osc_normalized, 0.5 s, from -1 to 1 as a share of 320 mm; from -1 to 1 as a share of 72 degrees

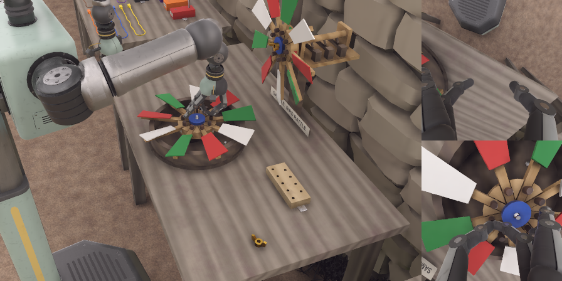R 574 -27 102, -5 3 -100, -88 48 6, 0, tips 0 -4 141, 23 88 141, 0 7 144, -23 80 145. L 359 322 143, 1 -6 -100, -24 97 -6, 65, tips 0 42 145, 23 -103 129, 0 -41 146, -23 -102 129. Base. Camera -103 -1148 1049, 40 66 -63, 86 -51 1

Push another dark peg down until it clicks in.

[0.004, 0.056, 0.126, -0.002, 0.002, 0.076, 1.00, 0.000, -0.073, 0.049, 0.000, 0.054, -0.041, 0.000, 0.112, 0.084, 0.000, 0.052, -0.040, 0.005, -0.001, -0.002, 0.000, 0.000, 0.000, -0.04, 0.000, 0.000, 0.000, 0.000, 0.000, 0.000, 0.000, 0.000, 0.000, 0.000, 0.000, 0.000, 0.000, 0.000, 0.000]
